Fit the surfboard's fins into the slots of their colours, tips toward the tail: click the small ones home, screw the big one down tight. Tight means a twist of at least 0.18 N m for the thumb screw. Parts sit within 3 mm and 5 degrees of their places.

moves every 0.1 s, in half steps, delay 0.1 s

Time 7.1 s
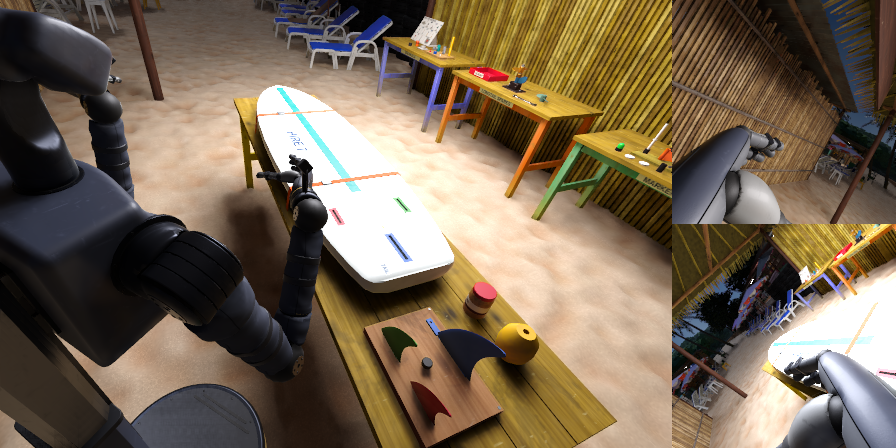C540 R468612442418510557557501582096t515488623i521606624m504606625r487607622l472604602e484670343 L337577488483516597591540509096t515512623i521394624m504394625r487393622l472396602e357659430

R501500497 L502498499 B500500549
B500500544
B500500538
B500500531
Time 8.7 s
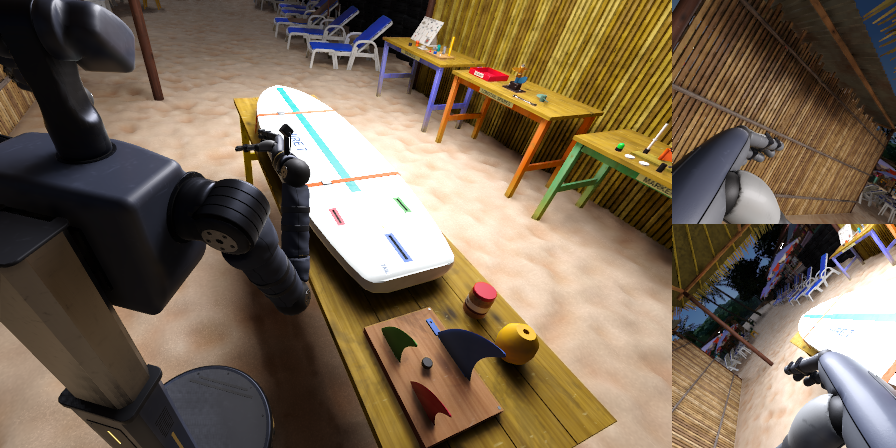C540 R448612477407510536536501593096t515488623i521606624m504606625r487607622l472604602e486670386 L310576492461516591586540530096t515512623i521394624m504394625r487393622l472396602e342659440

B564500500
B561500501
B556500501
B548500500
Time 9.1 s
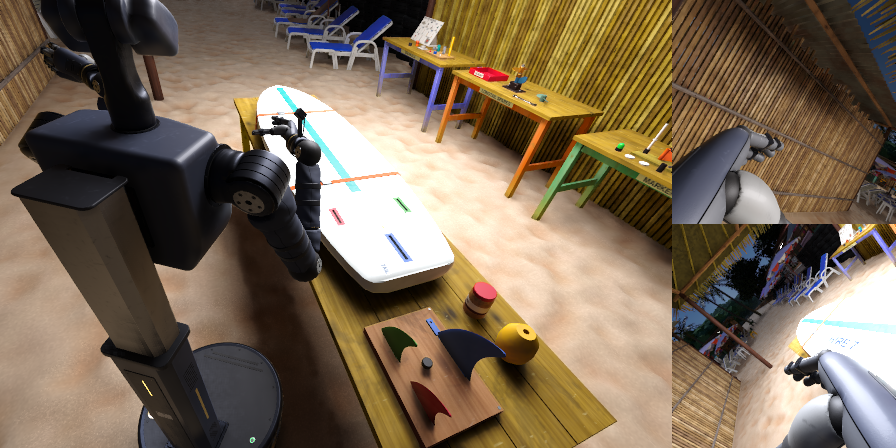C540 R454612505407510536536501593096t515488623i521606624m504606625r487607622l472604602e492670412 L316577519461516591586540530096t515512623i521394624m504394625r487393622l472396602e348659467

B538500500
B527500500
B515500500
B505500499
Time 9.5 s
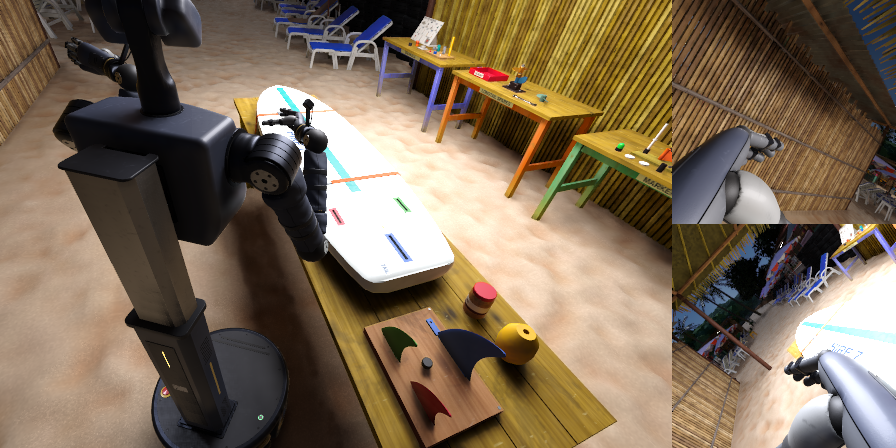C540 R457612522407510535536501593096t515488623i521606624m504606625r487607622l472604602e496670429 L319577536461516590586540531096t515512623i521394624m504394625r487393622l472396602e352659484

B500500494
B499500488
B499500481
B500500475
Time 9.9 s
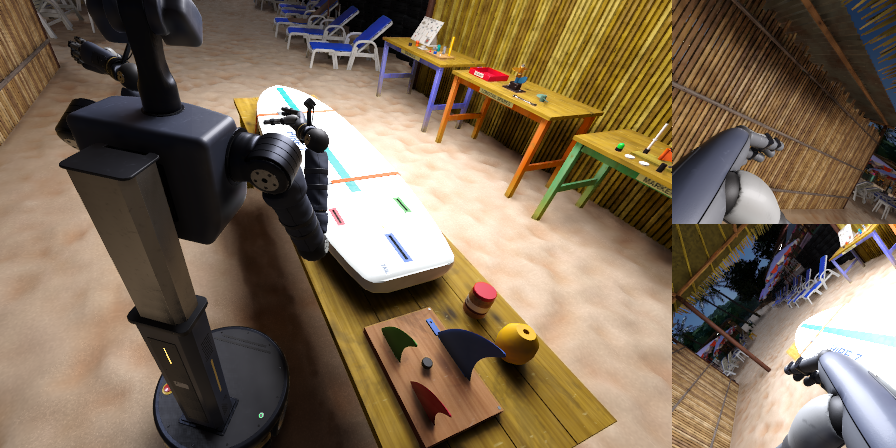C540 R459612521408510537537500593096t515488623i521606624m504606625r487607622l472604602e497670429 L321576538462516591587540529096t515512623i521394624m504394625r487393622l472396602e353659486

L503500503 B500500469
B500500463
B500500458
R501500497 B500500452
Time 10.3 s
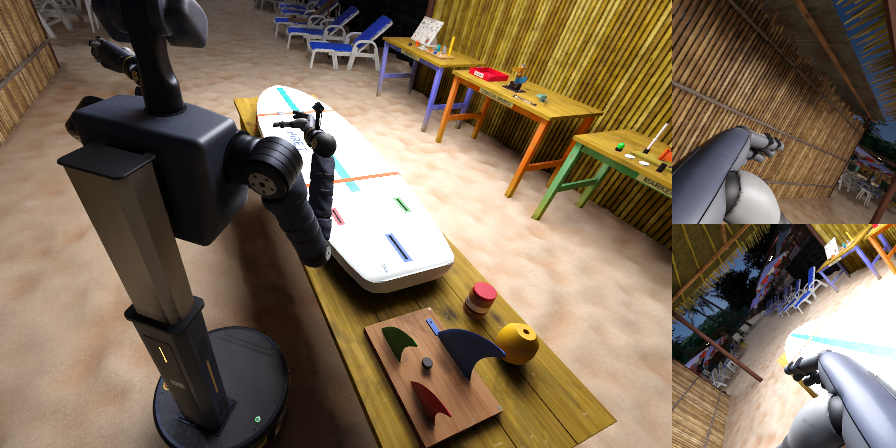C540 R469612517411510545545501589096t515488623i521606624m504606625r487607622l472604602e498670422 L334577546470516594589540521096t515512623i521394624m504394625r487393622l472396602e360658491

R502500499 L503500501 B500500447
B500500442
B500500438
R501500497 B500500434
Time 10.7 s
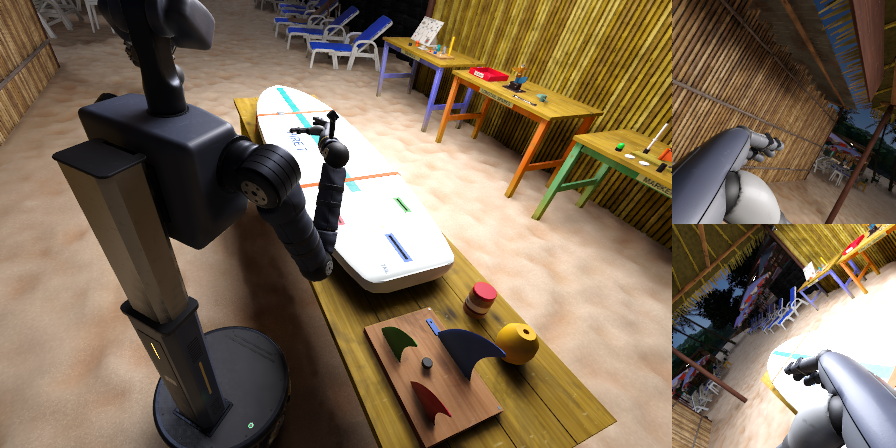C540 R486612507419510558559501581096t515488623i521606624m504606625r487607622l472604602e500670408 L356577557485516598591540507096t515512623i521394624m504394625r487393622l472396602e374658498

B500500430
B500500426
L502500499 B500500423
B500500420
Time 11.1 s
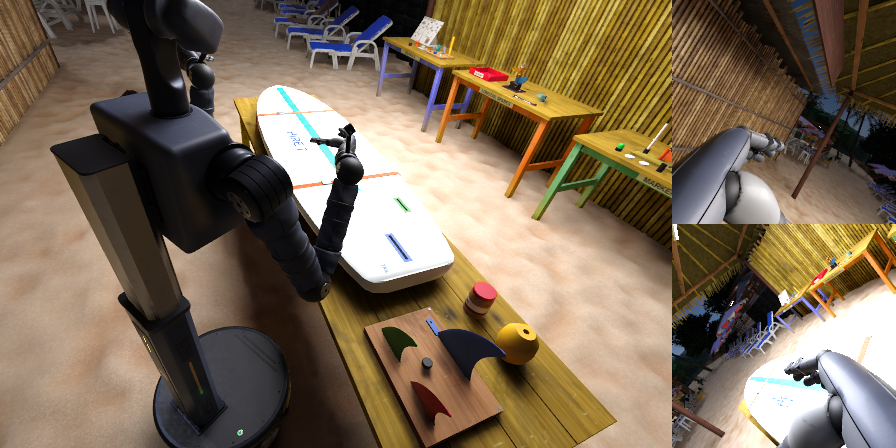C540 R505612490433510574574501567096t515488623i521606624m504606625r487607622l472604602e498670390 L389576566506516599591540488096t515512623i521394624m504394625r487393622l472396602e394658505

B500500418
B500500416
B500500415
B500500414
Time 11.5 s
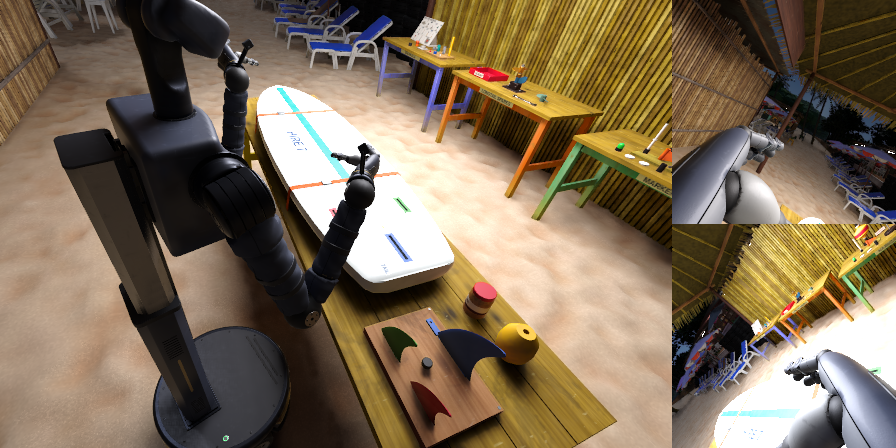C540 R523612466453510588588501547096t515488623i521606624m504606625r487607622l472604602e492670371 L428577567529516594585540467096t515512623i521394624m504394625r487393622l472396602e419659507

B500500413
B500500413
B500500414
B500500415
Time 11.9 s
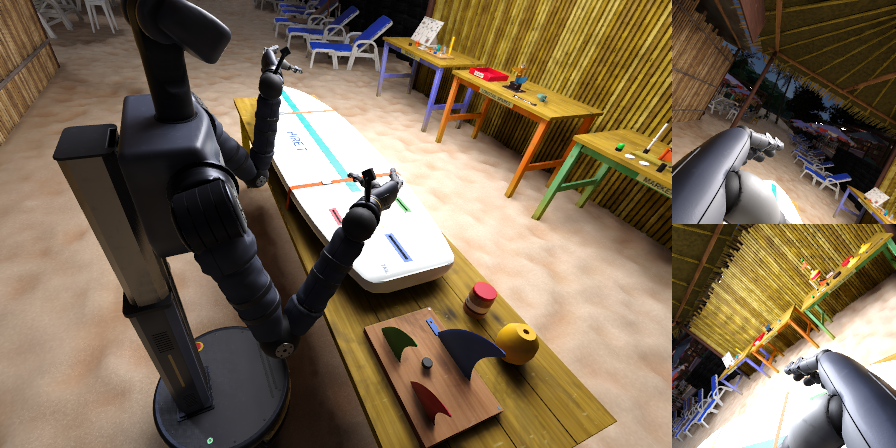C540 R534612436477510597597501523096t515488623i521606624m504606625r487607622l472604602e480670352 L469577558552516584574540446096t515512623i521394624m504394625r487393622l472396602e444659502

B500500416
B500500418
B500500420
B500500423
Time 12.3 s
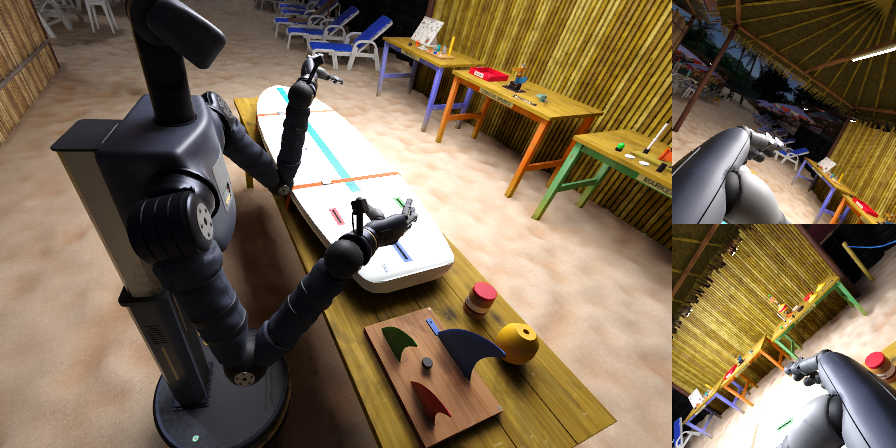C540 R537612405502510599600501498096t515488623i521606624m504606625r487607622l472604602e464670337 L505577540572516568558540429096t515512623i521394624m504394625r487393622l472396602e467659492

B500500427
B500500431
B500500434
L498500501 B500500438
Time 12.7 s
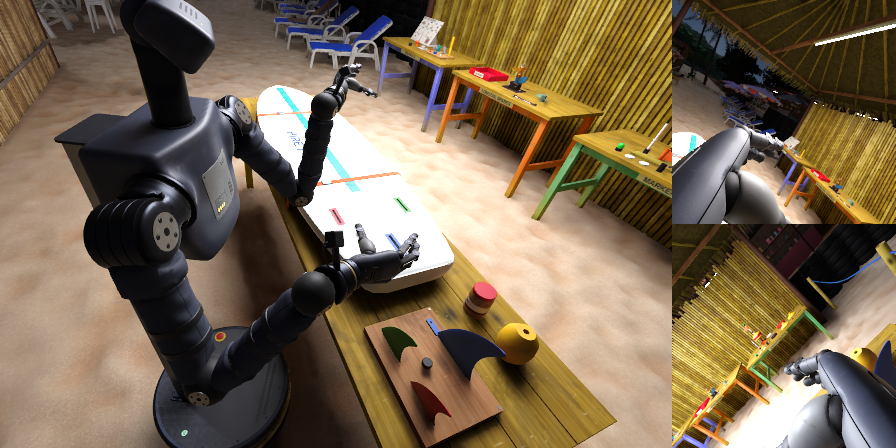C540 R534612378524510597597501476096t515488623i521606624m504606625r487607622l472604602e448670328 L532577517585516551541540418096t515512623i521394624m504394625r487393622l472396602e484659478

B500500443
B500500448
L499500503 B500500454
B500500459
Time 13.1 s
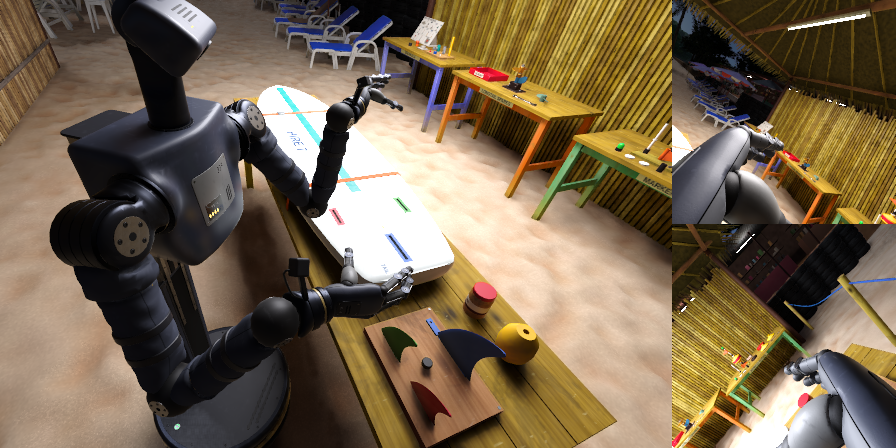C540 R527612357540510591592501460096t515488623i521606624m504606625r487607622l472604602e434670323 L549576494592516535526540412096t515512623i521394624m504394625r487393622l472396602e495659465

R501500502 B500500465
B500500470
B500500477
R501498502 L499500503 B500500483
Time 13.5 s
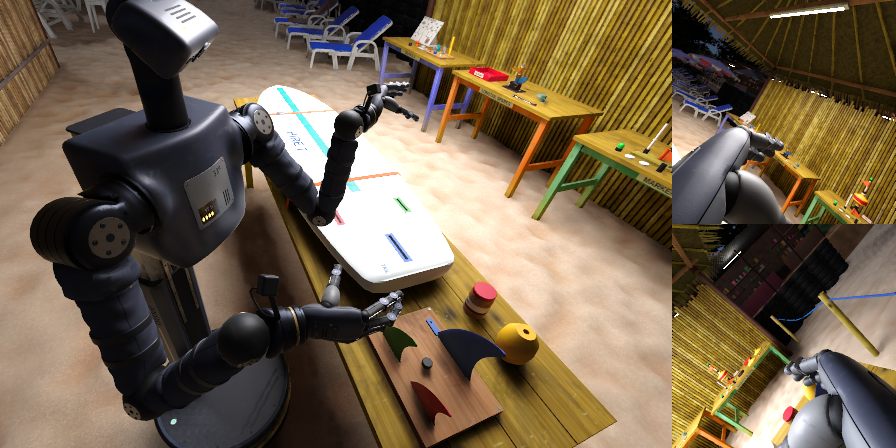C540 R521612346550510586587501450096t515488623i521606624m504606625r487607622l472604602e424670322 L557577480596516525517540410096t515512623i521394624m504394625r487393622l472396602e501659456

B500500489
hold
R501500502
hold
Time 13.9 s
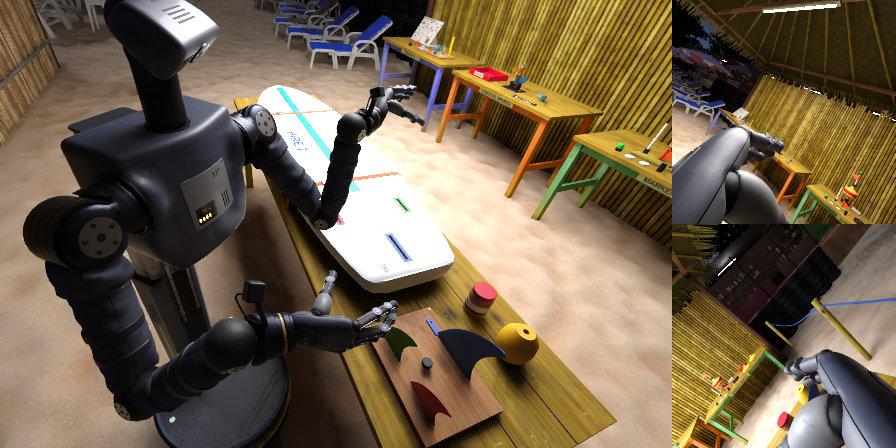C540 R519612342553510584585501447096t515488623i521606624m504606625r487607622l472604602e421670322 L560577474596516521513540409096t515512623i521394624m504394625r487393622l472396602e503659453

hold
hold
L502514487501504504500t500497501i500503501m500503500r500503500l500502501
L506532473503510510500t500489501i500511501m500512500r500512500l500509504
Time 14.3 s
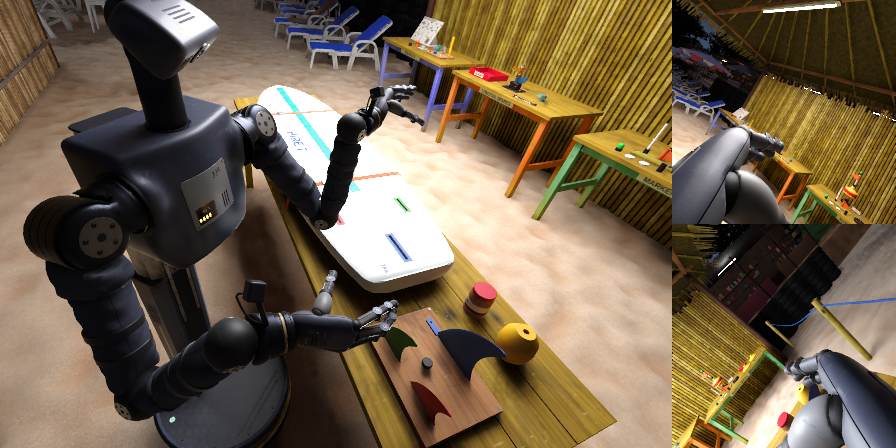C540 R519612342553510584585501447096t515488623i521606624m504606625r487607622l472604602e422670322 L560577474596516521513540409096t515512623i521394624m504394625r487393622l472396602e503659453

L508548460504516513500t500488501i500511501m500512500r500512500
L512558450505518517500t500488500i500512500m500512500r500512500
L515568441507522521500t500489500i500511500m500512500r500512500l501507503e457526518
L518576436507524523500t500488500i500511500m500512500r500512500l501514503e459522542
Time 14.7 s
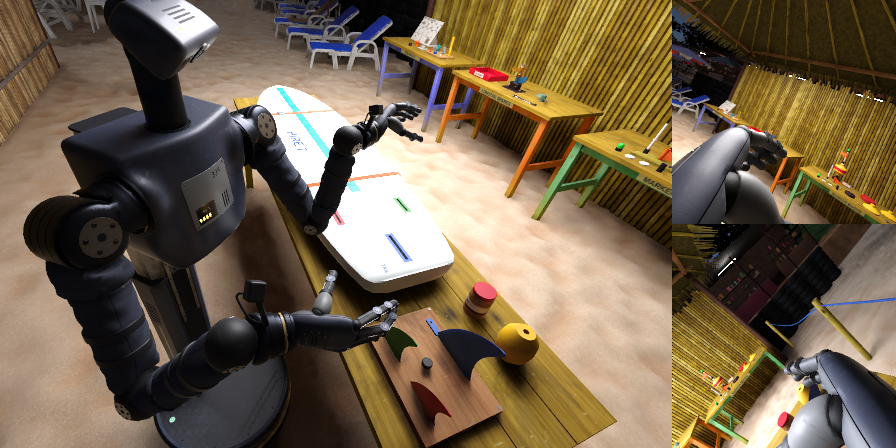C540 R519612342553510584585501447096t515488623i521606624m504606625r487607622l472604602e422670322 L562588465596526510498544410074t515498624i521409626m504408625r488408622l472405606e496664451

L518582436507526523500t500487500i500511500m500512500r500512500l500519502e459520536
L517582434506526525500t500489500i500511500m500512500r500512500e459520515
L516580430506526525500t500498500i500502500m500501500r500505500l500503500e461516504
L513580429508526525500t501483497i500509499m500505499r500505500l500501500e463514503
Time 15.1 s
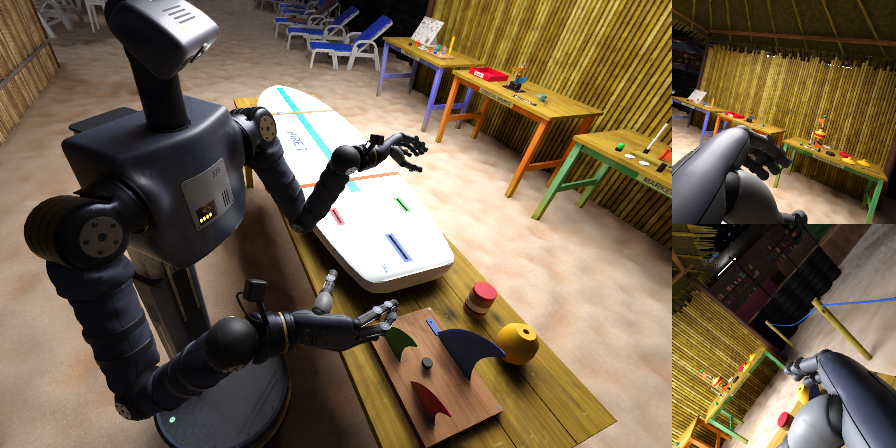C540 R519612342553510584585501447096t515488623i521606624m504606625r487607622l472604602e422670322 L566606450590543495473546415045t515484625i521423626m504424625r488423622l472424609e487668457

L512584431508528525500t500497500i500504500m500503500r500502500e466514504
L508582432508528525500t500501500i500501500m500501500e470512503
L504582432505526524500t501488497i500508498m500505499e475508508
L502582432505526524500t500501500i500500499m500501500e484504517
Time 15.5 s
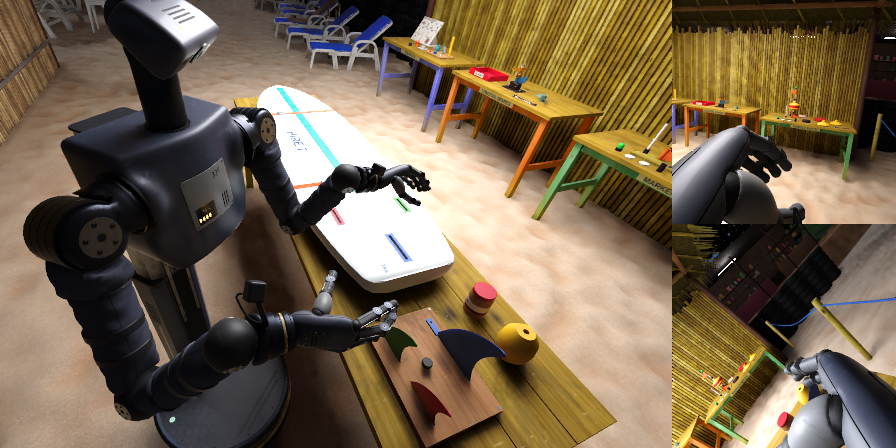C540 R519612342553510584585501447096t515488623i521606624m504606625r487607622l472604602e422670322 L567625434579559481449543426039t515479624i521426625m504425625r488426622l472424609e479671458

L498582432508526525500i500499500e486502515
L493582431508526525500e485504505
L489582430507526523500e493502511
L487582431507526523500e497500511
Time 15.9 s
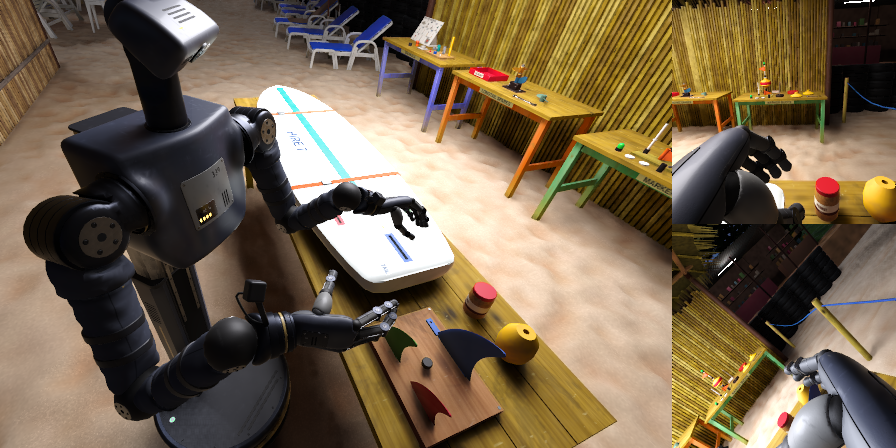C540 R519612342553510584585501447096t515488623i521606624m504606625r487607622l472604602e422670322 L566643419562573471429536439037t515479624i521427625m504427625r488426622l472424609e476672460

L485582433508526525500e497500503
L483582432506526525500e494500495
L481582433506526525500e497502490
L481582433507526523500e500502487
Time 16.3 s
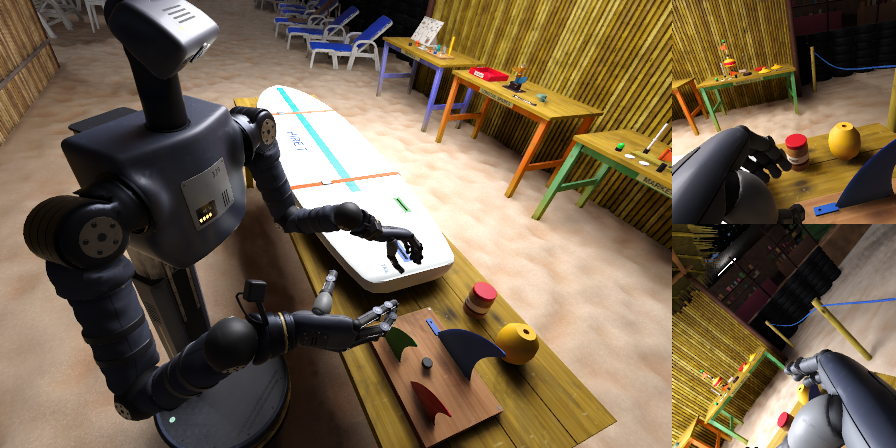C540 R519612342553510584585501447096t515488623i521606624m504606625r487607622l472604602e422670322 L562662404542584465414525456037t515479624i521427625m504427625r488426622l472424609e475672461

L484582436507526523500e503502489
L487580443507524521500e505500488
L488572455505520517500e505500490
L489560466502514514500e511496503
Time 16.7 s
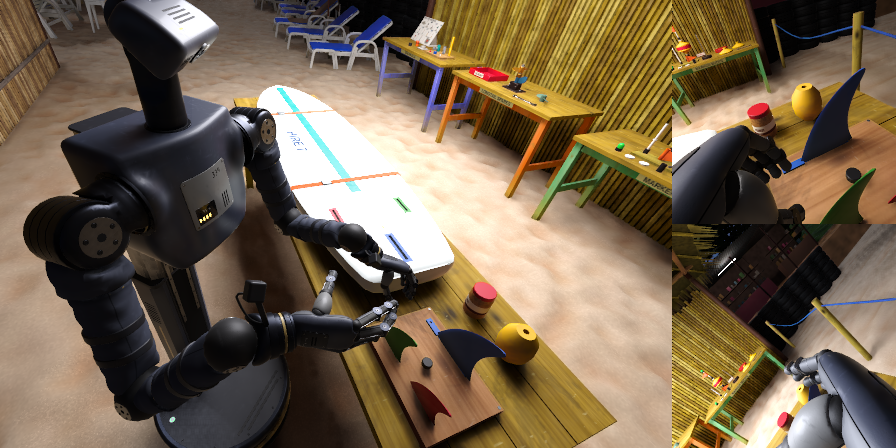C540 R519612342553510584585501447096t515488623i521606624m504606625r487607622l472604602e422670322 L558679391521591464404512474037t515479624i521427625m504427625r488426622l472424609e475672458

L493544479500508508500e511496507
L496532489
L498518494
L499506498500500500500
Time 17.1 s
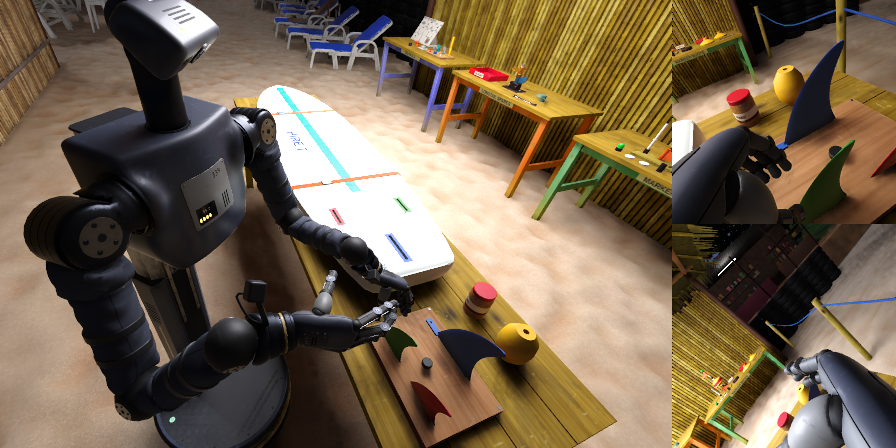C540 R519612342553510584585501447096t515488623i521606624m504606625r487607622l472604602e422670322 L556689386514592464403507479037t515479624i521427625m504427625r488426622l472424609e476672459

hold
hold
L504514492t500493500i500507500m500508500r500505500l500506500
L507530483t500496500i500501500m500501500r500506500
L509546474t501482496i500509498m500505499r500506500l500506500e516494497
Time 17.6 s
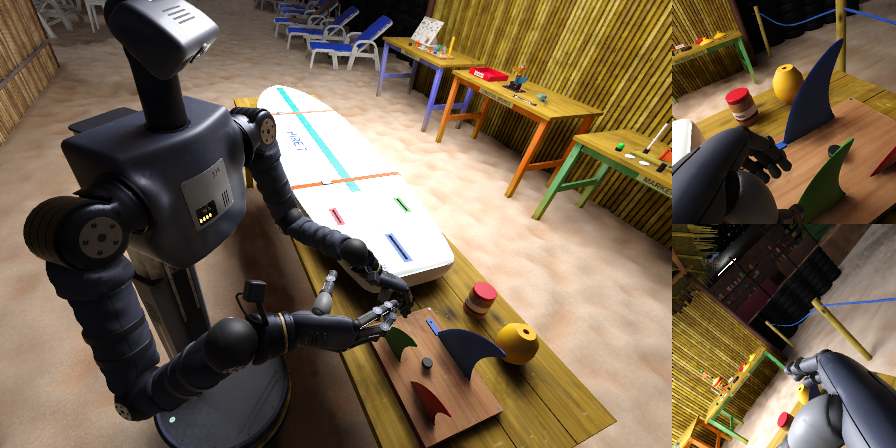C540 R519612342553510584585501447096t515488623i521606624m504606625r487607622l472604602e422670322 L556690386514592464403507479035t515478624i521428625m504428625r488427622l472425609e476672458

L510554472t500497500i500504500m500505500r500505500l501505500e523492499
L508554479t500499501i500503501m500504500r500505500l501504500e511496495
L503550484t499503502i500501501m500504500r500503500l500503500e499502490
L502536493t500494498i500504499e501500497
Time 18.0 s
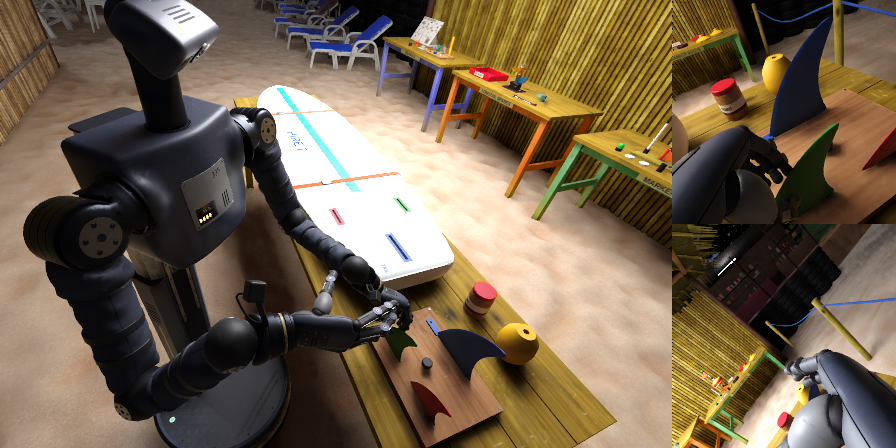C540 R519612342553510584585501447096t515488623i521606624m504606625r487607622l472604602e422670322 L558701380514592464403507479020t515469624i521434625m504435625r488435622l473433609e479671457

L501526497t502477492i499512496m500507498e506498505
Lt500496499i500502500m500501500e506498505
L500504500t501492498i500504499m500502499r500503500l500503500
Lt500502501i500502500m500499500r500505500l500504500
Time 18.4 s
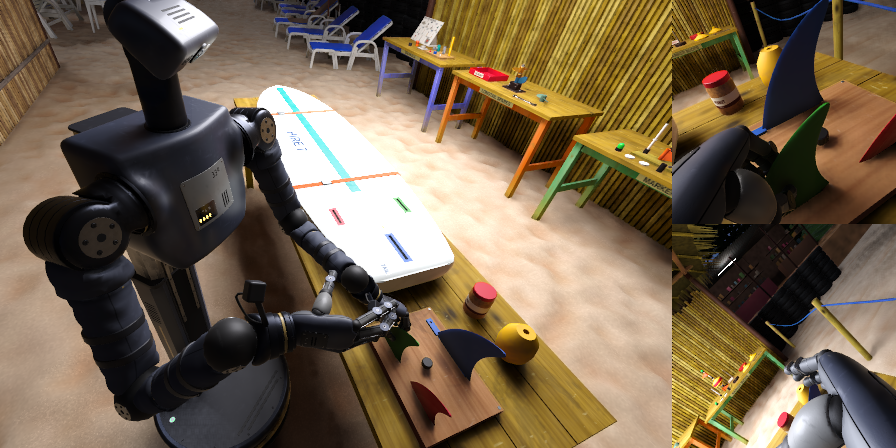C540 R519612342553510584585501447096t515488623i521606624m504606625r487607622l472604602e422670322 L559707379515592464403507479004t516459621i520440624m504439624r488436622l472434609e479671457

Lr500505500l500505500
Lt499503501i500501500m500500501r500504500
Lt499503502i500499501m500500501
Lt500498500i501500500
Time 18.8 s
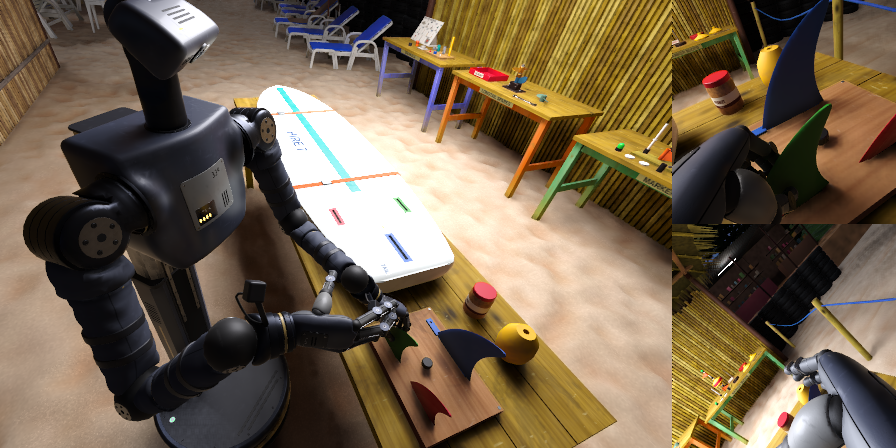C540 R519612342553510584585501447096t515488623i521606624m504606625r487607622l472604602e422670322 L559707379515592464403507479007t516461622i521441624m504439624r488441622l472439609e479671457

Lt501492498i500505499m500503499r500501500l501502500
Lt501489496i500507498m500504499r500502500
Ll500502500
Li499507498
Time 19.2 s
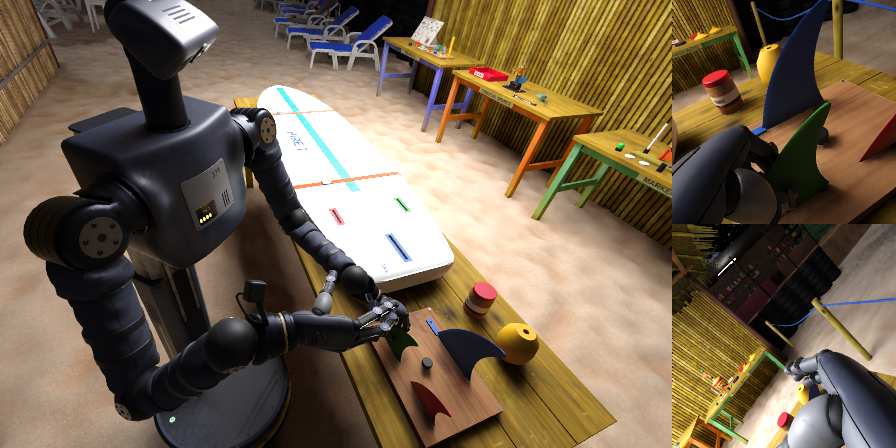C540 R519612342553510584585501447096t515488623i521606624m504606625r487607622l472604602e422670322 L559707379514592464403507479003t516460622i521441625m504441624r488443622l473441609e479671457

Lm500501500r500501500l500501500
hold
L500492500m500502500l500501500
L500482500i500508498
L501466502r500501500l500501500
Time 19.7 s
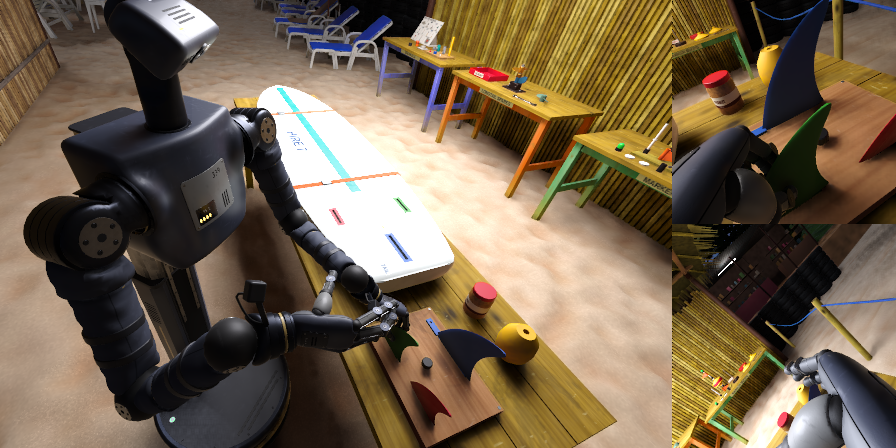C540 R519612342553510584585501447096t515488623i521606624m504606625r487607622l472604602e422670322 L559706379514592464403507479002t516459622i520441625m504443624r488445622l472443609e479671457

L501450502t501491497
L501434510r500501500l500501500
L503422524t501490497m500502499r500503499e522490516
L508420546l500501500e525486534
